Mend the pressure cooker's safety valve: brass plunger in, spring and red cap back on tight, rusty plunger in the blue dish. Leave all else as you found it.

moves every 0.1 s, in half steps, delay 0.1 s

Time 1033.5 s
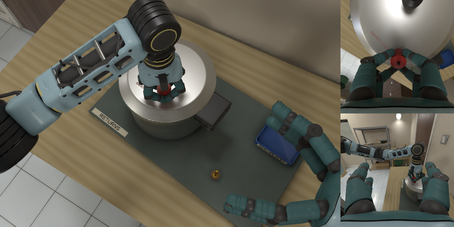C566 R522593277414507551551504586112t519434631i519566631m481566631r481434631e542637196 L488650330500600500598500519017t519519630i519486631m481496629r481508630e425612291

hold
Lt500499500m500498500r500502500
Lt500496500r500502500
Lt500495500
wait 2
Lt499501500i500505500m500500502r500499501
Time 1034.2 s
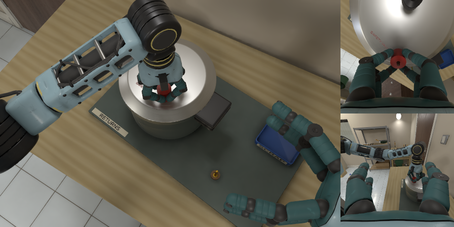C566 R522593277414507551551504586112t519434631i519566631m481566631r481434631e542637196 L488650331500600500598500519015t518518631i519487632m481494630r481510631e425612291

Lr500498501
Li500505500m500501502
Li500499499m500502501r500496500
Li500499499r500495500
hold
Lt500498500i500505499m500504499r500497499
Lt500494498i500512496m500511495r500491495
Lt500490496i500518492m500517490r500484491
Li500515494m500515492
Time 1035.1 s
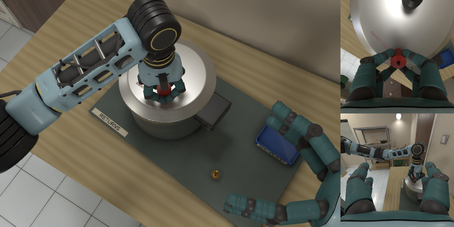C566 R522593277414507551551504586112t519434631i519566631m481566631r481434631e542637196 L488650331500600500598500519012t518517631i519489631m481496631r481508631e425612291

Lt500493498i500512495m500509495r500489495
Lt500492497i500513494m500511494r500488494
Lt500491497i500515493m500513493r500487493
Li500516492m500513492r500486492
hold
Li500516493
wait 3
Lt500495499i500508497m500507497r500493497
Lt499500500i500500499m500500501r500499500
Lt500502500i500498500m500498500r500502500
Lt500503500i500497500m500496500r500504500
Lm500497499
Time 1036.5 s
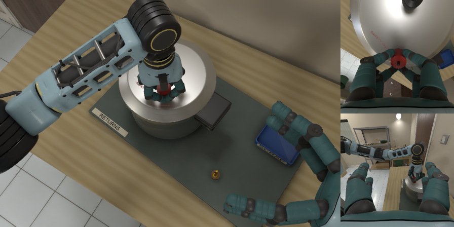C566 R522593277414507551551504586112t519434631i519566631m481566631r481434631e542637196 L488650330500600500598500519017t519519630i519486631m481497629r481507630e425612291

Lt500502500m500497500r500503500
Lm500497500r500503500
Lt500498500r500503500
Lt500495500
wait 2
Lt500497499m500501500r500500501
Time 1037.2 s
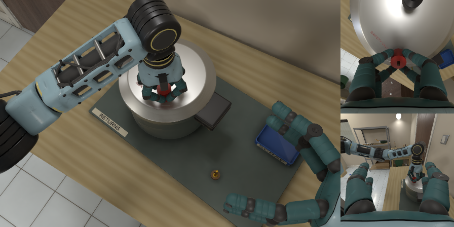C566 R522593277414507551551504586112t519434631i519566631m481566631r481434631e542637196 L488650331500600500598500519015t519517631i519485631m481494629r481510630e425612291

Lt500501500i500504500m500501502r500499502
hold
Li500504500m500502501r500497501
Li500499500r500495500
Lr500494500
Lt500498500i500504499m500503499r500496499
Lt500494498i500512496m500510495r500490495
Lt500490496i500518492m500516491r500484491
Li500515493m500515492
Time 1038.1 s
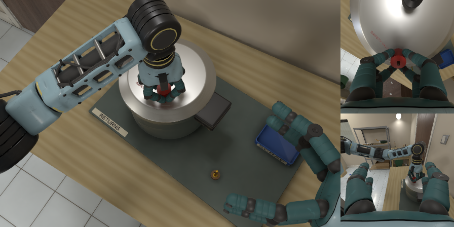C566 R522593277414507551551504586112t519434631i519566631m481566631r481434631e542637196 L488650331500600500598500519012t519517630i519488631m481496631r481508631e425612291

Lt500494498i500512495m500509496r500490495
Lt499493498i500513494m500510495r500489494
Lt499492498i500515494m500511494r500487494
Lt499491496i500516492m500513492r500486492
Li500516493m500513493
hold
Lt500491497
Lt500493498i500512495m500510495r500489495
Lt500498499i500504498m500503498r500496498
Lt500501500i500499500m500499500r500501500
Lt500503500i500497500m500496500r500503500
Li500497500r500503500
hold
Lm500497500r500503500
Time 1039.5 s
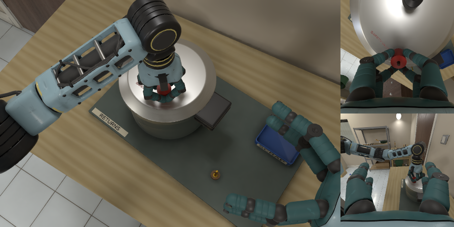C566 R522593277414507551551504586112t519434631i519566631m481566631r481434631e542637196 L488650330500600500598500519018t519519630i519485631m481496629r481509630e425612291

Lt500499500r500503500
Lt500496500m500498500
Lt500495500r500502500
Lr500501500
hold
Lt499502500i500504500m500500502r500499501
Lt499502501m500501502
Li500505500r500498501
Li500499500m500501501r500497501
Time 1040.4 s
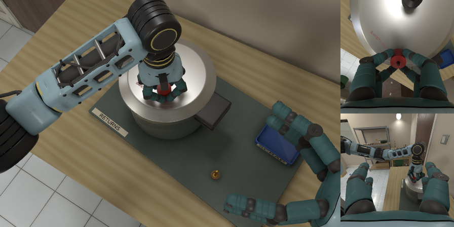C566 R522593277414507551551504586112t519434631i519566631m481566631r481434631e542637196 L488650331500600500598500519015t519518631i519487631m481495631r481511631e425612291

Lr500496500
Lr500494500
Lt500497499i500505498m500503498r500496498
Lt500493498i500512496m500510495r500490495
Lt500489496i500518493m500517491r500484491
Lt500492497i500513495m500513494r500487494
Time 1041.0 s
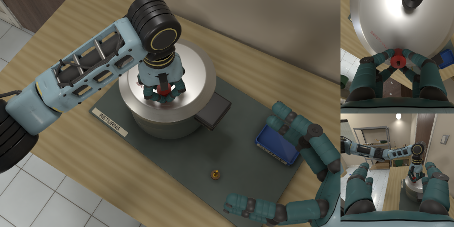C566 R522593277414507551551504586112t519434631i519566631m481566631r481434631e542637196 L488650331500600500598500519012t519517631i519488631m481496631r481508631e425612291

Lt500492497i500512495m500509495r500490495
Lt500491497i500514494m500511494r500488494
Lt500490496i500515493m500513492r500487493
Lt500489496i500516493m500514492r500486493
hold
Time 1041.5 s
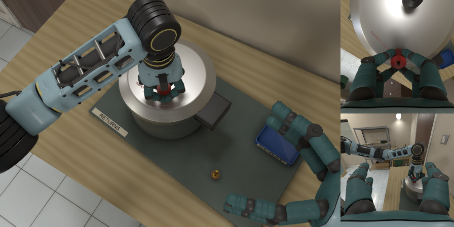C566 R522593277414507551551504586112t519434631i519566631m481566631r481434631e542637196 L488650331500600500598500519010t519516630i519489630m481499629r481506630e425612291

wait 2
Lt499493497i500512494m500510494r500489494
Lt500497499i500504498m500503498r500496498
Lt500501500i500499500m500499500r500501500
Lt500503500i500497500m500497500r500504500
Lt500504500i500496500m500496500r500505500
Li500497500
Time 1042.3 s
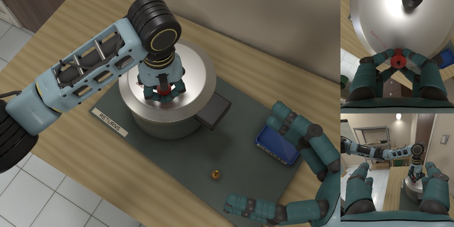C566 R522593277414507551551504586112t519434631i519566631m481566631r481434631e542637196 L488650330500600500598500519017t519519630i519486631m481497629r481508630e425612291

Lm500497500
Lt500498500r500502501
Lt500496500m500498501
Lt500496500r500502501
hold
Lr500501500
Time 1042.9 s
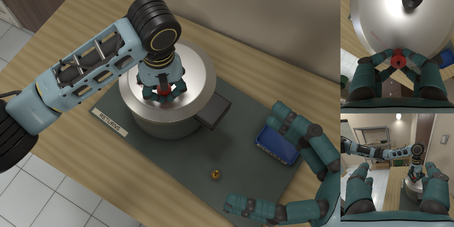C566 R522593277414507551551504586112t519434631i519566631m481566631r481434631e542637196 L488650331500600500598500519016t519518631i519485631m481495630r481510631e425612291

Lt499501500i500504500m500501501r500497500
hold
Li500504500m500502501r500496500
Li500502500r500496500
Lt500501500i500499500r500495500
Li500501500r500496500
Lt500496499i500508497m500507497r500493497
Lt500491497i500515494m500514493r500486493
Lt500488496i500518492m500518490r500482490
Lt500493498i500512495m500512494r500488494
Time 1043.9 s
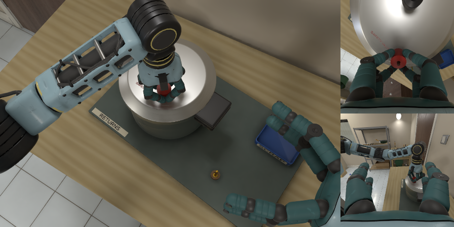C566 R522593277414507551551504586112t519434631i519566631m481566631r481434631e542637196 L488650331500600500598500519012t519517630i519489631m481498630r481506631e425612291

Lt500493498i500513494m500510494r500489494
Lt500492497i500514493m500512493r500487493
Lt500491496i500516492m500513492r500485492
Li500516493
Lt499491497
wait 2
Lt500495499i500508497m500507497r500492497
Lt501500500i500500499m500501500r500501500
Lt500502500i500498500m500498500r500502500
Lt500503500i500497500m500496500r500504500
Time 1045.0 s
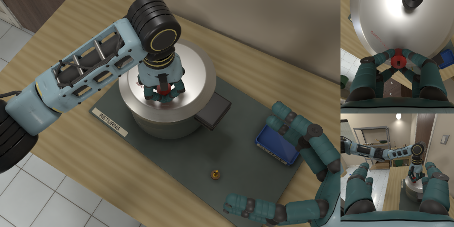C566 R522593277414507551551504586112t519434631i519566631m481566631r481434631e542637196 L488650330500600500598500519015t519518630i519487631m481498630r481507630e425612291

hold
Lm500497500r500503500
Lm500497500r500503500
Lt500497499r500503500
Lt500495499
hold
Lt500496500
Lm500501500r500499500
Lt499503501i500504500m500501502r500497501
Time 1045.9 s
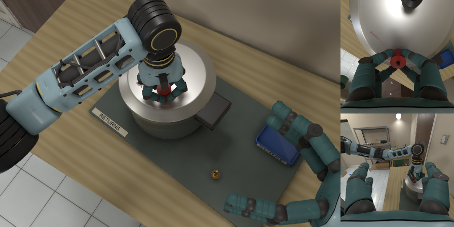C566 R522593277414507551551504586112t519434631i519566631m481566631r481434631e542637196 L488650331500600500598500519015t519516630i519485631m481494629r481511630e425612291

Lt499504501
Lr500496501
Li500499500m500501501r500495500
Lt500499500i500501500r500498499
Lt500495499i500508497m500507497r500492496
Lt500490497i500515494m500514493r500485493
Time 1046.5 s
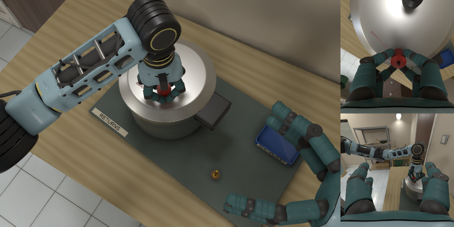C566 R522593277414507551551504586112t519434631i519566631m481566631r481434631e542637196 L488650331500600500598500519015t518519631i519487631m481495631r481509632e425612291

Lt500489496i500518492m500517490r500482491
Lt500494498i500512495m500511494r500487494
Lt500492497i500514494
Lt500493498i500512495m500509495r500489495
Lt500492497i500514494m500511494r500488494
Lt500491497i500516493m500513493r500486493
Lt500490496i500518492m500514492r500484491
hold
Li500517492
Lt500493497i500513494m500511494r500488494
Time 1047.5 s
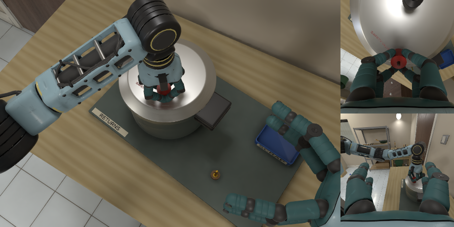C566 R522593277414507551551504586112t519434631i519566631m481566631r481434631e542637196 L488650330500600500598500519013t519517630i519488631m481499630r481506630e425612291

Lt500498499i500504498m500504498r500496498
Lt500501500i500499500m500499500r500501500
Lt500503500i500497500m500496500r500503500
Lt500504500i500497500m500496500r500504500
hold
Lt500501500r500503500
Lt500497500i500499500m500498500
Lt500495500r500502500
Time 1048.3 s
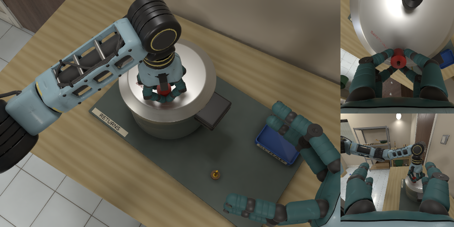C566 R522593277414507551551504586112t519434631i519566631m481566631r481434631e542637196 L488650331500600500598500519019t519521630i519485631m481495629r481510630e425612291

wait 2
Lt500498500r500501501
Lt499502501i500505500m500500502r500498501
Lm500501502r500497501
Lr500496500
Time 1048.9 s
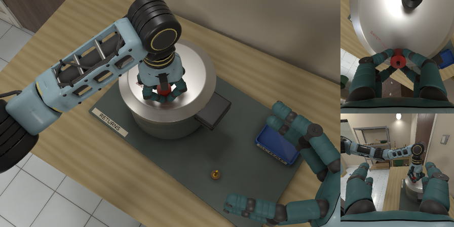C566 R522593277414507551551504586112t519434631i519566631m481566631r481434631e542637196 L488650331500600500598500519015t519518631i519487631m481495630r481510631e425612291

Li500499500r500495500
Lt500499500i500501500
Lt500495499i500508497m500507497r500492497
Lt500490497i500516494m500514493r500487493
Lt500488495i500520490m500518489r500482490
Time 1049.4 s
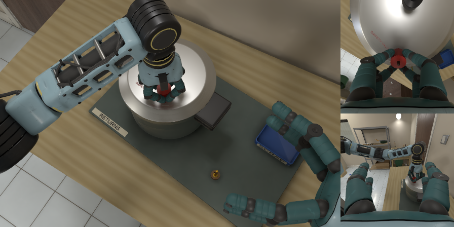C566 R522593277414507551551504586112t519434631i519566631m481566631r481434631e542637196 L488650331500600500598500519012t519517631i519488631m481496631r481508631e425612291

Lt500493497i500513494m500511494r500488494
Lt500493497i500514493m500510494r500489494
Lt500492497i500515493m500511494r500487493
Lt500490496i500517492m500513493r500486492
hold
Lt499492497i500514493m500510494r500488494
Lt499491497i500516492m500512493r500486493
Lt499493497i500514493m500510494r500488494
Lt500491497i500516492m500512493r500487493
Lt500495499i500508497m500506497r500493497
Lt500499500i500500501m500500501r500499500
Lt500502500i500498500m500498500r500502500
Lt500504500i500496500m500496500r500504500
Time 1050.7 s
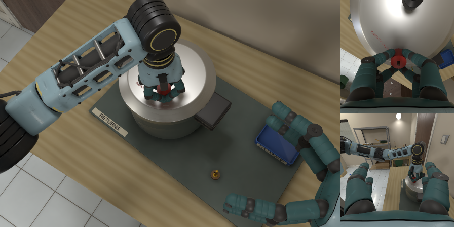C566 R522593277414507551551504586112t519434631i519566631m481566631r481434631e542637196 L488650331500600500598500519014t519517631i519487631m481498630r481506630e425612291

hold
Lm500497500r500504500
Lt500499499m500497500
Lt500495499r500503500
Lt500495500m500498500
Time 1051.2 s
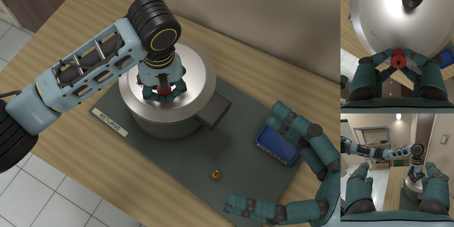C566 R522593277414507551551504586112t519434631i519566631m481566631r481434631e542637196 L488650331500600500598500519018t519519630i519485631m481495629r481510630e425612291

Lr500501500
hold
Lm500501500r500499500
Lt499502500i500505500m500500502r500498501
hold
Li500505500m500501502r500497501
Li500500499m500502501r500496501
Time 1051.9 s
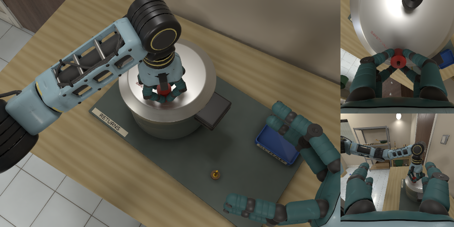C566 R522593277414507551551504586112t519434631i519566631m481566631r481434631e542637196 L488649331500600500598500519015t518519631i519487632m481494631r481510631e425612291

Lt500501500r500495500
L498500500i500502499m500501499r500496499
Lt500496499i500510497m500507496r500493496
Lt500491497i500516494m500514493r500486493
Lt500489496i500519491m500518490r500482490
Li500518492m500516491
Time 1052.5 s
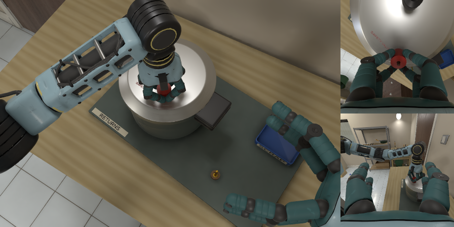C566 R522593277414507551551504586112t519434631i519566631m481566631r481434631e542637196 L488650331500600500598500519012t518517630i519489631m481498630r481506630e425612291

Lt500490497m500512494r500486493
Lt500491497m500513493
Lr500486492
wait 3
Lt500493498i500513495m500510495r500489495
Lt500498499i500505498m500503498r500496498
Lt500501500i500499500m500499500r500501500
Lt500503500i500497500m500497500r500504500
Lt500503500m500497500
hold
Lt500501500i500499499m500497500r500503500
Lt500497500m500497500r500503500
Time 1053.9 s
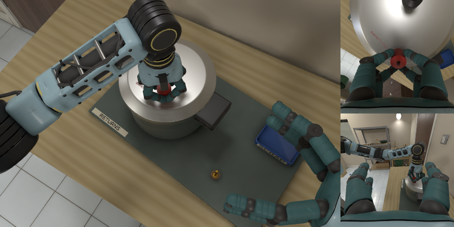C566 R522593277414507551551504586112t519434631i519566631m481566631r481434631e542637196 L488650331500600500598500519018t519520630i519486631m481496629r481509630e425612291

Lt500494500
Lt500495500
hold
Lm500500501r500500501
Lt500501501i500503501m500501502r500499502
hold
Li500501501m500501501r500497501
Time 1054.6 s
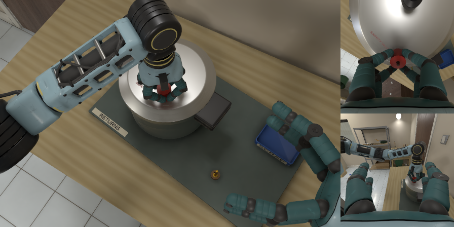C566 R522593277414507551551504586112t519434631i519566631m481566631r481434631e542637196 L488650331500600500598500519015t519517631i519486631m481495631r481510631e425612291

Lt500501500i500498500r500495500
Lr500494500
Lt500496499i500506498m500505498r500495498
Lt500491497i500514495m500512494r500489494
Lt500487495i500520492m500518490r500483490
Li500518492r500482490
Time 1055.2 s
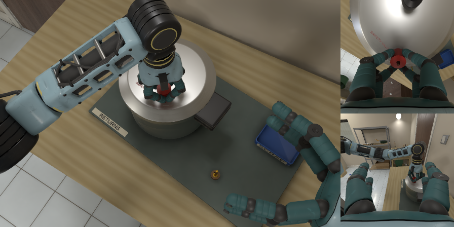C566 R522593277414507551551504586112t519434631i519566631m481566631r481434631e542637196 L488650331500600500598500519011t519516631i519488631m481496631r481508631e425612291

Lm500514493r500486493
Lm500514492r500486492
hold
hold
hold
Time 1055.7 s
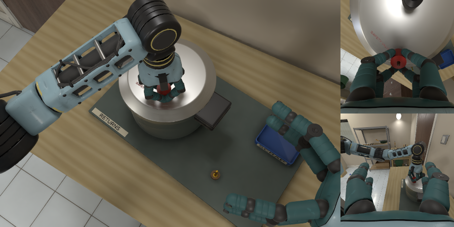C566 R522593277414507551551504586112t519434631i519566631m481566631r481434631e542637196 L488650331500600500598500519013t520517631i519487631m481498630r481506630e425612291

Lt499492498i500513495m500510495r500489495
Lt500497499i500504498m500504498r500496498
Lt500501500i500499500m500499500r500501500
Lt500503500i500497500m500497500r500504500
Lt500504500i500496500m500496500r500504500
hold
Lm500496500r500504500
Lt500498500
Lt500496500r500502500
hold
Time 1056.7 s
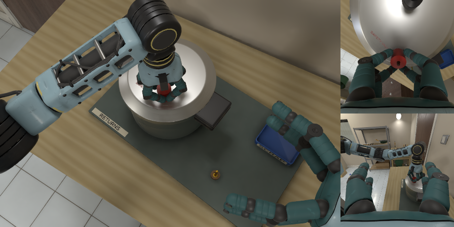C566 R522593277414507551551504586112t519434631i519566631m481566631r481434631e542637196 L488650331500600500598500519019t520519631i519484631m481494629r481510629e425612291

hold
Lt500498499
Lt499501500i500504500m500501502r500499502
hold
Li500504500m500502501r500498501
Li500505500r500496500
Li500499500r500495500
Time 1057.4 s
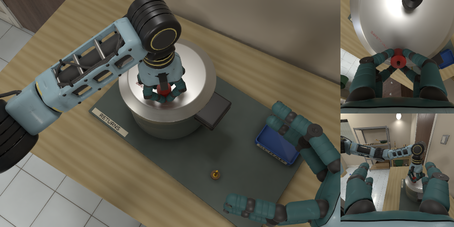C566 R522593277414507551551504586112t519434631i519566631m481566631r481434631e542637196 L488649331500600500598500519015t519518631i519487631m481495631r481510631e425612291

Li500499500r500495500
Lt500498499i500505498m500504498r500496498
Lt500494498i500513495m500511495r500490495
Lt500490496i500519492m500517491r500484491
Lt500490497i500519492m500517491r500482491
Lt500490497m500513493r500486493
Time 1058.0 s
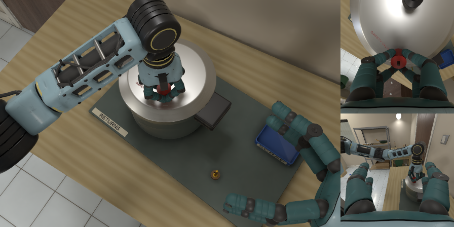C566 R522593277414507551551504586112t519434631i519566631m481566631r481434631e542637196 L488650331500600500598500519010t519516630i519490631m481500629r481506630e425612291

Li500517492m500513493r500485492
hold
Lm500513492
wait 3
Lt499493497i500513494m500510494r500489494
Lt500498499i500504498m500503498r500496498
Lt500501500i500499500m500499500r500501500
Lt500503500i500497500m500497500r500504500
Lt500504500i500497500m500496500r500504500
hold
Lm500497500r500504500
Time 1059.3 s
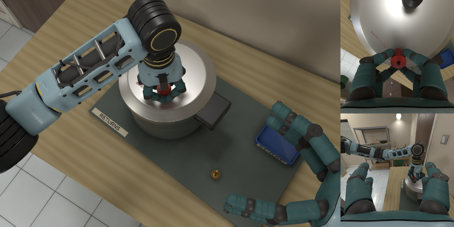C566 R522593277414507551551504586112t519434631i519566631m481566631r481434631e542637196 L488650331500600500598500519019t519520630i519485631m481496629r481509630e425612291

Lt500498500m500497500
Lt500495500r500503501
hold
Lm500499501
hold
Lt499502501i500505500m500500502r500497501
Lm500501502
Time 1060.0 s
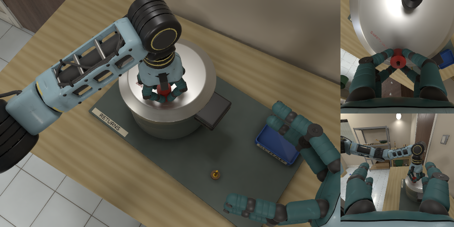C566 R522593277414507551551504586112t519434631i519566631m481566631r481434631e542637196 L488650331500600500598500519015t519517631i519486631m481494630r481511631e425612291

Li500505500m500502501r500496500
Li500499500r500494500
Lt500499500i500502499m500501500r500497499
Lt500494498i500509496m500506497r500492496
Lt500490496i500517493m500513493r500486493
Lt500488496i500520491m500517491r500482491
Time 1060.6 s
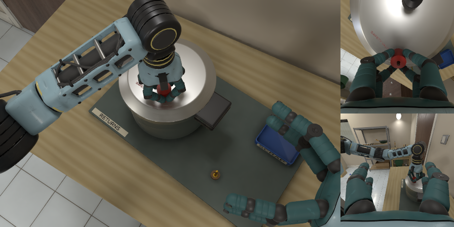C566 R522593277414507551551504586112t519434631i519566631m481566631r481434631e542637196 L488650331500600500598500519013t518517631i519488631m481495631r481509631e425612291

Lt500493498i500513495m500510495r500489495
Lt500492497i500515493r500491495
Lt500491496i500517492m500509495r500489494
Lt500490496i500518491m500512493r500486492
Lm500513493
Li500517492
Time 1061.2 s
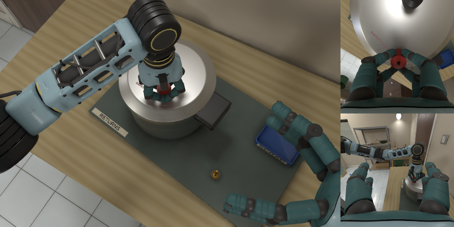C566 R522593277414507551551504586112t519434631i519566631m481566631r481434631e542637196 L488650331500600500598500519010t519516630i519490631m481499629r481505630e425612291

Lm500512493
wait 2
Lt500495499i500509497m500506497r500493497
Lt500501500i500501500m500501500r500499500
Lt500502500i500498500m500498500r500502500
Lt500504500i500496500m500496500r500504500
hold
Lm500497500r500504500
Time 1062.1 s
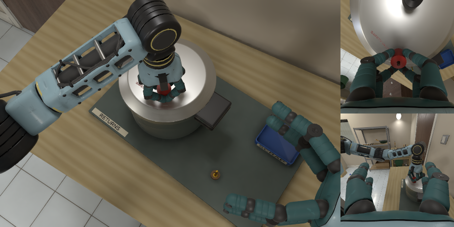C566 R522593277414507551551504586112t519434631i519566631m481566631r481434631e542637196 L488650331500600500598500519017t519519630i519486631m481497629r481508630e425612291

Lt500498499i500499499m500497500
Lt500495499r500503500
hold
Lt500497500
Lr500500501
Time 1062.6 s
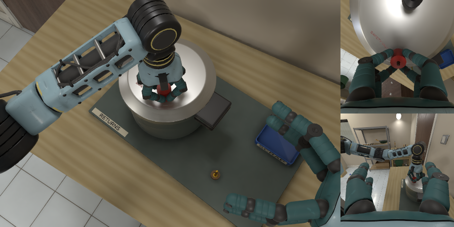C566 R522593277414507551551504586112t519434631i519566631m481566631r481434631e542637196 L488650331500600500598500519016t519517630i519485630m481494630r481510630e425612291

Lt500498500m500500501r500499500
Lt499503501i500503500m500500502r500498501
Li500503501r500498501
Li500503501m500502502r500497501
Li500499500m500502501r500496500
Lr500495500
Lt500499500i500502499m500502499r500498499
Lt500495499i500510497m500508496r500492496
Lt500490497i500516494m500515492r500485492
Lt500489496i500518492m500518490r500482491
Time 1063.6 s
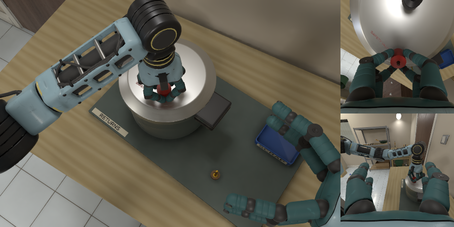C566 R522593277414507551551504586112t519434631i519566631m481566631r481434631e542637196 L488650331500600500598500519013t518518631i519488630m481496631r481509631e425612291

Lm500515492r500484492
Lt500490496i500517492m500514492r500485492
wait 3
Lt500493498i500513495m500511495r500488495
Lt500498499i500504498m500504498r500496498
Lt500501500i500499500m500499500r500501500
Lt500503500i500497500m500497500r500503500
Lt500503500i500497500m500496500r500504500
hold
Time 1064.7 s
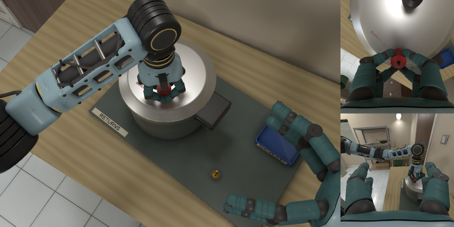C566 R522593277414507551551504586112t519434631i519566631m481566631r481434631e542637196 L488650331500600500598500519018t519520630i519485631m481496630r481508630e425612291

Lm500497500r500504500
Lt500498500m500497500
Lt500495500
hold
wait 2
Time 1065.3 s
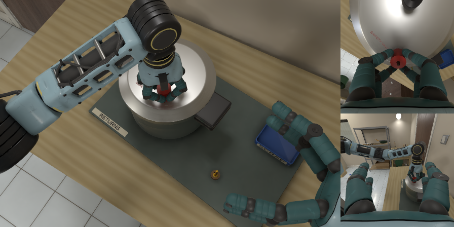C566 R522593277414507551551504586112t519434631i519566631m481566631r481434631e542637196 L488650331500600500598500519015t519517631i519486631m481494630r481510630e425612291

Lt499501500i500504500m500501501r500498501
hold
Lr500497501
Li500499500m500501501r500496500
Li500498500r500495500
Lt500499500i500503499m500501500r500497499
Lt500494498i500511496m500508496r500490495
Lt500490496i500517493m500514492r500484491
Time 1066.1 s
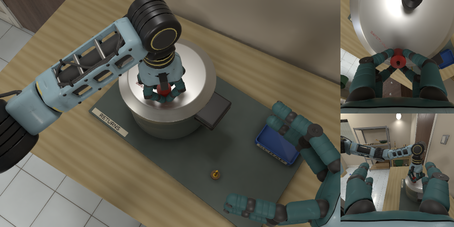C566 R522593277414507551551504586112t519434631i519566631m481566631r481434631e542637196 L488650331500600500598500519014t518517631i519487631m481495631r481508631e425612291

Lt500491497i500515494r500485492
Lt500493498i500512495m500509495r500490495
Lt500492497i500513494m500510495
Lt500491497i500515493m500511494r500487493
Li500516493m500512494
Lr500486493
Lm500512493
hold
Lt500493498i500513495m500509495r500489494
Lt500496499i500506498m500505498r500494497
Lt499500500i500501500m500500501r500501500
Lt500502500i500498500m500498500r500502500
Lt500504500i500497499m500496500r500504500
hold
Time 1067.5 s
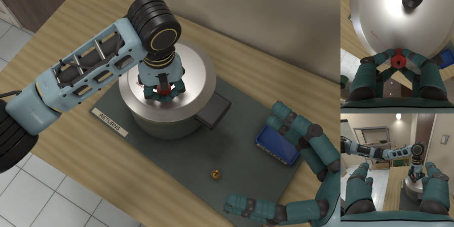C566 R522593277414507551551504586112t519434631i519566631m481566631r481434631e542637196 L488650331500600500598500519017t519519630i519486630m481497629r481507630e425612291

Lr500503500
Lt500499500i500499500m500497500r500503501
Lt500495499r500503500
Lt500495500
Lr500502500
Lr500501501
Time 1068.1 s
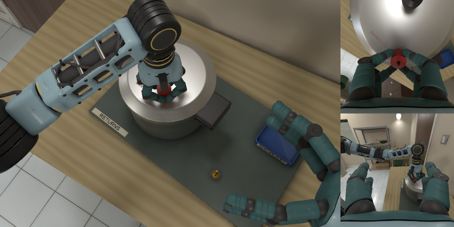C566 R522593277414507551551504586112t519434631i519566631m481566631r481434631e542637196 L488650331500600500598500519016t519517631i519485630m481494630r481510630e425612291

Lt500498499m500501500
Lt500501501i500503501m500501502r500499502
Lr500497501
Li500503501m500502502
Li500499500r500495500
Lt500496498i500504498m500503498r500496498
Lt500492497i500511496m500509495r500489495
Lt500488495i500517492m500516490r500484491
Lt499490497i500515494m500514493r500485493
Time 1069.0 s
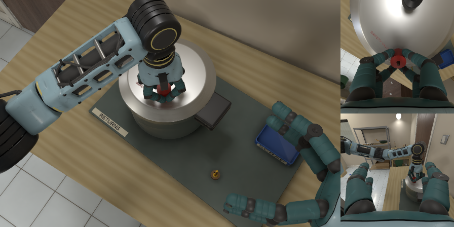C566 R522594277414507551551504586112t519434631i519566631m481566631r481434631e542637196 L488650331500600500598500519011t519516630i519488631m481496630r481508631e425612291

Lt499492498i500513495m500508496r500491496
Lt499492497i500514494m500510495r500489494
Lt500490496i500515493m500511493r500487493
Li500516493m500512493
hold
Lt499491497i500515494m500511495r500488494
Lt499494498i500511495m500507496r500492495
Lt499493497i500513494m500509495r500490494
Lt500494498i500510496m500507496r500492496
Lt500498499i500504499m500503499r500497499
Lt500501500i500499500m500499500r500501500
Lt500503500i500497500m500497500r500503500
Lt500504500i500496500m500495500r500504500
Lm500496500
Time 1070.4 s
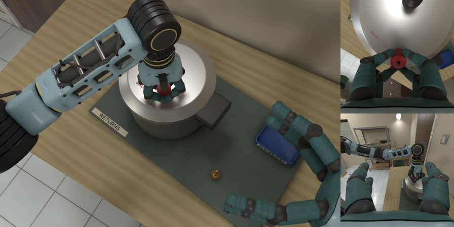C566 R522593277414507551551504586112t519434631i519566631m481566631r481434631e542637196 L488650331500600500598500519015t519518630i519486631m481497629r481507630e425612291

Lr500503500
Lt500498500
Lt500496500m500498501r500502501
Lm500499500r500502501
Lm500499500r500502501
hold
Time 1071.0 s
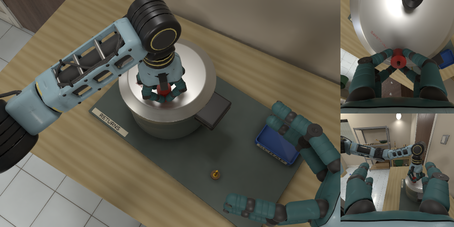C566 R522593277414507551551504586112t519434631i519566631m481566631r481434631e542637196 L488650331500600500598500519017t519517631i519485631m481493630r481510630e425612291

Lt499501500i500505500m500500502r500498501
Lm500501502
Lr500497501
Li500499500m500503500r500496500
Li500502499m500501499r500499499
Lt500495499i500509497m500507497r500493497
Lt500491497i500516494m500513493r500486493
Lt500491497i500516494m500514493r500485493
Lt500493498i500512495m500511495r500487494
